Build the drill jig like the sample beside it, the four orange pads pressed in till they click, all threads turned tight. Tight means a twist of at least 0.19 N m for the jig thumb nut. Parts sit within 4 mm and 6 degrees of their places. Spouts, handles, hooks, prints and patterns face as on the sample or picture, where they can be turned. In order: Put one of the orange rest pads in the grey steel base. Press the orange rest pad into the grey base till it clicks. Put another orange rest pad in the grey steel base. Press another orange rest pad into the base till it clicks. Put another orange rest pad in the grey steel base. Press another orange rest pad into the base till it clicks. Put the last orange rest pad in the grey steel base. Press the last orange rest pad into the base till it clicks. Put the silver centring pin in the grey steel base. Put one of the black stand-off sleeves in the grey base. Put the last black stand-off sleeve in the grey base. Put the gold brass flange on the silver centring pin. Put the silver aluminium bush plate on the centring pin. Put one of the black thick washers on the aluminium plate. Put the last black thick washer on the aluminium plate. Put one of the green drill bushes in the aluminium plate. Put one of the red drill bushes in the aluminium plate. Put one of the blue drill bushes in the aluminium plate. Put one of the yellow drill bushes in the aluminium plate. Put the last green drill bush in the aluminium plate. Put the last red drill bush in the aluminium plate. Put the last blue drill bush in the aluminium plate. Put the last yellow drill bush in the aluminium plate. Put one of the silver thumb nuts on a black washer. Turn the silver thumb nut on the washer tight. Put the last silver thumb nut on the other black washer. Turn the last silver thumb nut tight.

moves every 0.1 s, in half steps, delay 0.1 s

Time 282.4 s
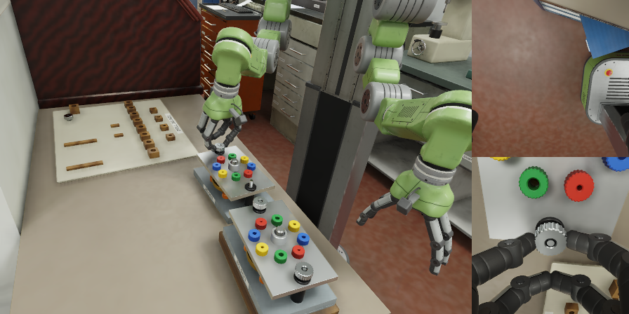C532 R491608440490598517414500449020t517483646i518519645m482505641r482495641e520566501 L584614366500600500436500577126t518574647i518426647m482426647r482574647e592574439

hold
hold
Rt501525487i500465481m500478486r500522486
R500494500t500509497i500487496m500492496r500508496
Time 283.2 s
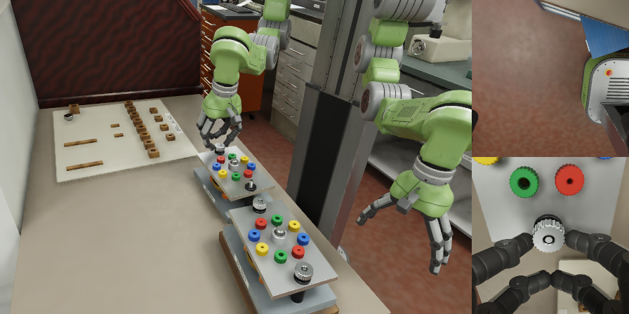C532 R491607441491598518411500454025t517479647i518520646m482507642r482493642e520563501 L584614366500600500436500577126t518574647i518426647m482426647r482574647e592573439

R501496503t500496500i500505500m500507501r500493501
R501494503t501495499i500505500m500512503r500488503
R501486503t501497500m500514504r500487504
R497476505t501499500i500501500m500511503r500489503
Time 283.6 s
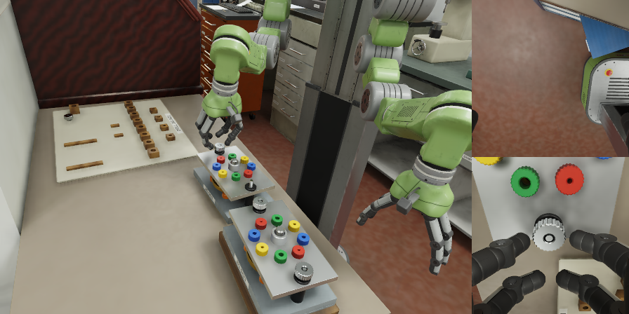C532 R491607441491598517411500454033t517475646i518525646m482514643r482485643e520563501 L584614366500600500436500577126t518574647i518426647m482426647r482574647e592573439

R478476515m500507502r500493502
R453482526500498500500t501499500i500500501m500505501r500495501
R431490537502494501500m500504501
R414496543505488503500r500498501
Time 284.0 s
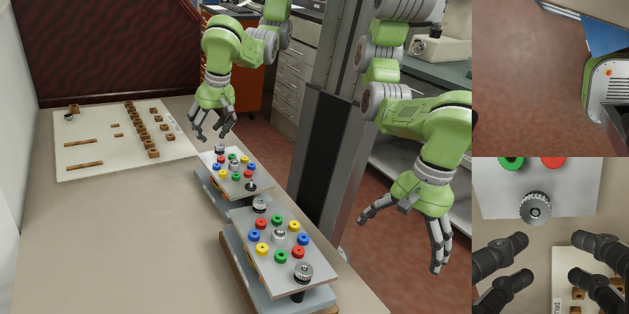C532 R485603444491598517412500453035t518475646i518525646m482524646r482476646e518560502 L584614366500600500436500577126t518574647i518426647m482426647r482574647e592573439

R405500547506484506500
R401502550508480507500
R399504549508480507500r500499500
R399506549506482506500
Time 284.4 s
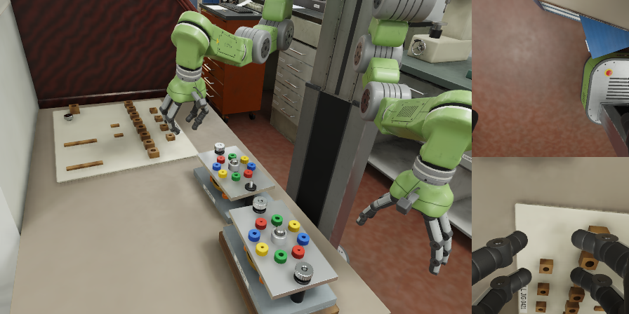C532 R465603453486597521418500443036t519474646i518526647m482526646r482475647e513560505 L584614366500600500436500577126t518574647i518426647m482426647r482574647e592573439

R398506550506484506500
R400506551506484506500
R398506550505484507500
R398506550505484507500
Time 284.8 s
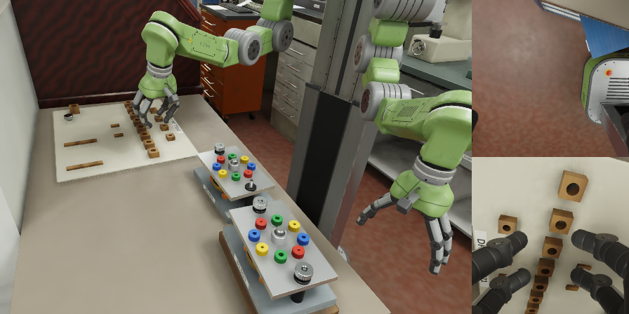C532 R444604463481595523425501434036t519474646i518526647m482526646r482474647e505562506 L584614366500600500436500577126t518574647i518426647m482426647r482574647e592573439

R398506550505482507500
R401504550505482507500
R401506550505482507500
R401506550505484507500
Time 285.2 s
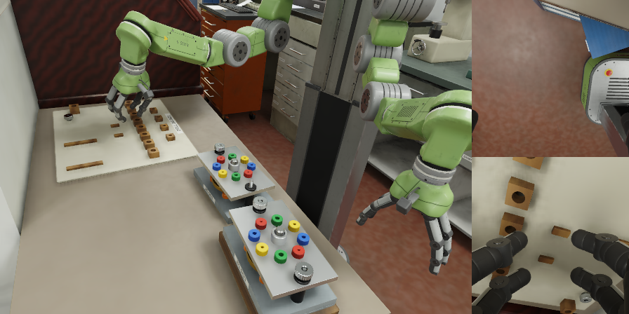C532 R422606473474594524433501425036t519474646i518526647m482526646r482474647e497564507 L584614366500600500436500577126t518574647i518426647m482426647r482574647e592573439

R398506550504482509500
R398506550504482509500
R398506550504484509500
R399506549502484508500
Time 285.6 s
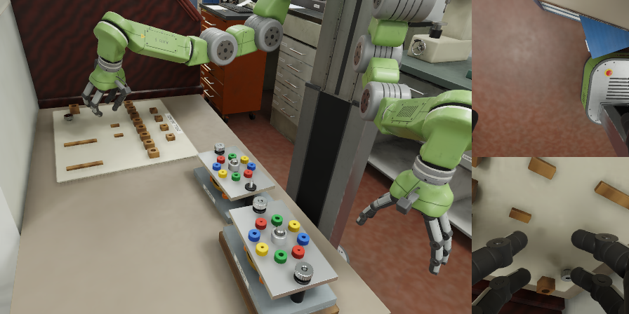C532 R401607483467591524443501418036t519474646i518526647m482526646r482474647e487564509 L584614366500600500436500577126t518574647i518426647m482426647r482574647e592573439

R402506548502482508500
R402506548504480509500
R407510546504480509500
R415514541503480511500
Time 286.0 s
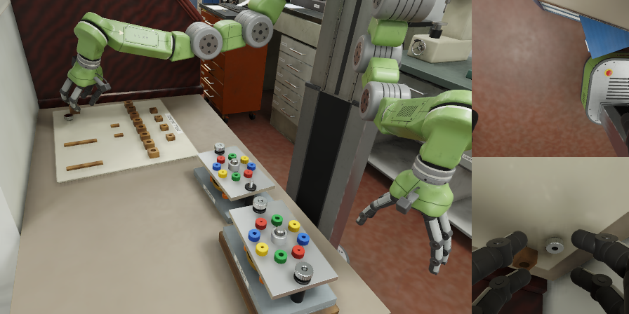C532 R380609493460589522454501411036t519474646i518526647m482526646r482474647e476561511 L584614366500600500436500577126t518574647i518426647m482426647r482574647e592573439

R421522538502486508500
R430530534500492504500
R455530523498496503500
R481528510498496503500
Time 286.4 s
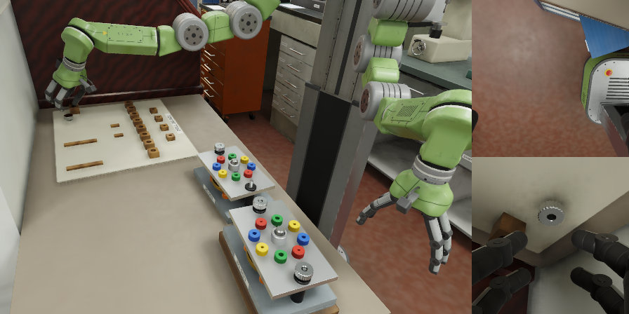C532 R364614501455587520461501408036t519474646i518526647m482526646r482474647e466556514 L584614366500600500436500577126t518574647i518426647m482426647r482574647e592573439

R498516499
hold
hold
hold
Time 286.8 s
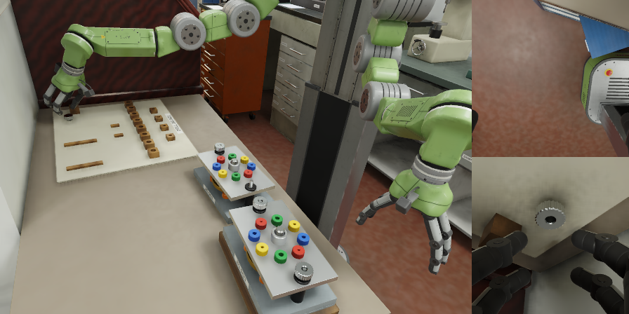C532 R362617501454587519462500407036t519474646i518526647m482526646r482474647e464555515 L584614366500600500436500577126t518574647i518426647m482426647r482574647e592573439

hold
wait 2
R504498500
hold
hold
